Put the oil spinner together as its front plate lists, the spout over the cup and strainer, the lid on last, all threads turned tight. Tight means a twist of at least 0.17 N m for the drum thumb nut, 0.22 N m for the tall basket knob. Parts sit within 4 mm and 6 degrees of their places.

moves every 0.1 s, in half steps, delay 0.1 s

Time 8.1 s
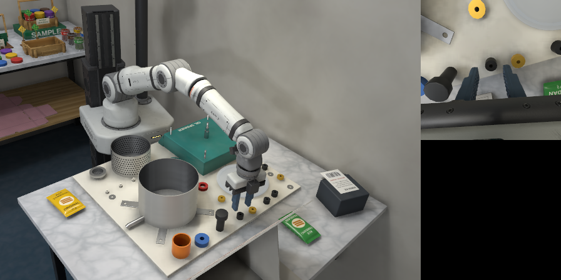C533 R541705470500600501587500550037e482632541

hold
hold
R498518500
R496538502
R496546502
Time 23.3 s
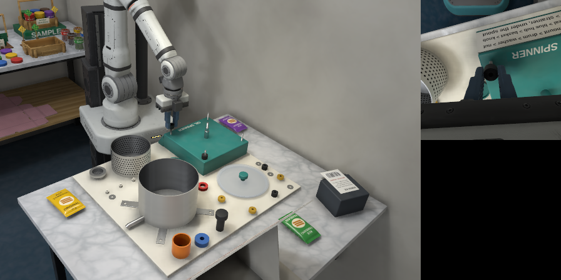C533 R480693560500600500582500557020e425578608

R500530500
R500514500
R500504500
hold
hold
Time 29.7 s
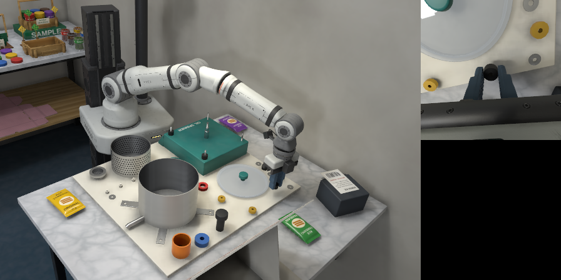C533 R571704502500600500583500556021e497633556

R459458592500502500500
R458472600
R456474602
R456476600
R456476600502502502500
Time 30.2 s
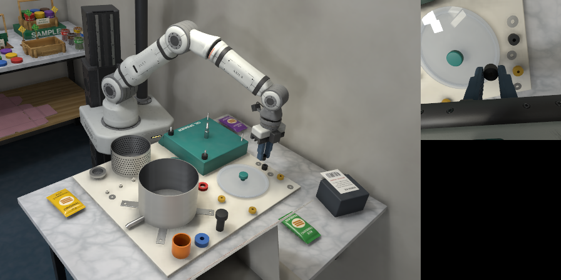C533 R561693525500600499584500555021e485607572

R456476600
R456476598
R464478582
R473484561
R486492533500502500500
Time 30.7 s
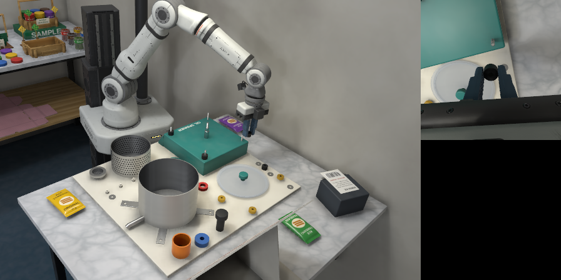C533 R550687551500600500584500554021e472593587

R495498511
hold
hold
R497508510
R492518517
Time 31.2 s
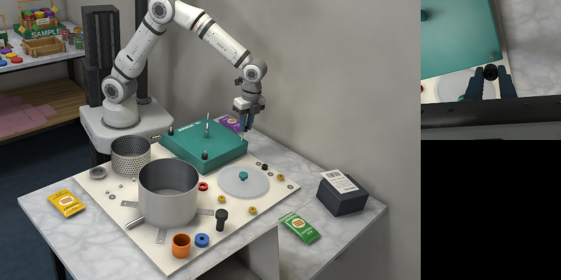C533 R548686555500600500584500553021e470591589

R494520513
R497518506
R500514502
R500510500
R500506500
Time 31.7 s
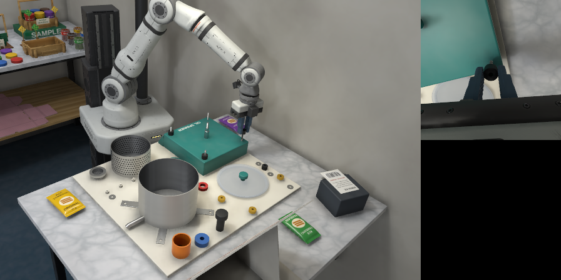C533 R547691557500600500584500554021e470591590

hold
hold
hold
R500518500
R500536500
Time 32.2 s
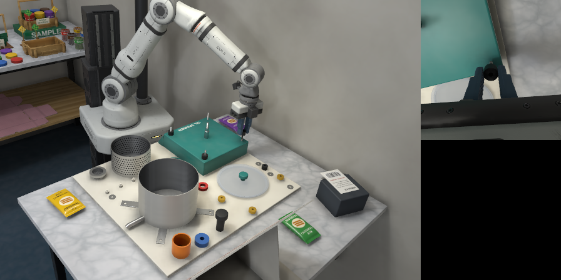C533 R547691557500600500584500554021e471591590

R500538500
R500528500
R498516500
hold
hold
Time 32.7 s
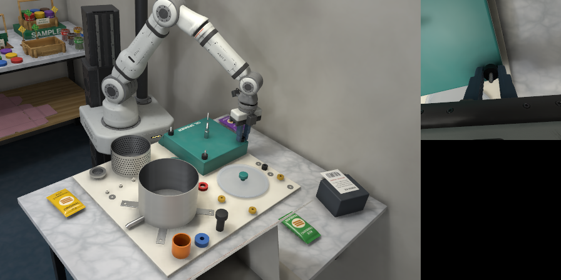C533 R547699557500600500584500554021e474593588

R500502500500500500516
hold
hold
hold
hold
hold
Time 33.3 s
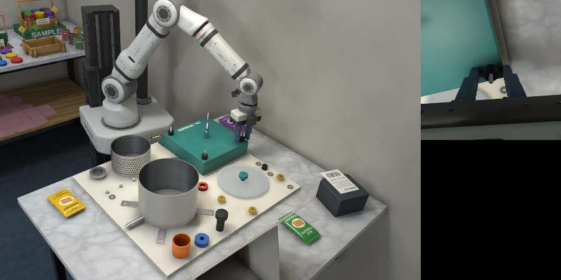C533 R547699557500600500584500554037e474593588

R500488500
R500472500
R500458500
R502450498
R518458484500512500500
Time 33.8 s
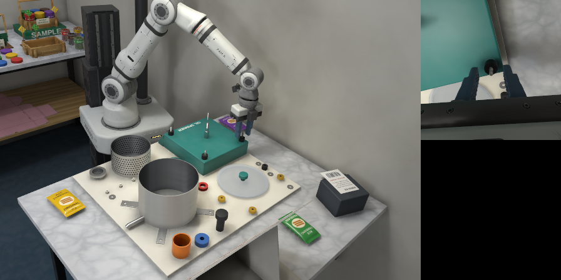C533 R547693557500600500584500554037e472592589

R541476458500532500500
R559504442500546502500
R564528437500548500500
R561546441500546500500
R555558446500544500500
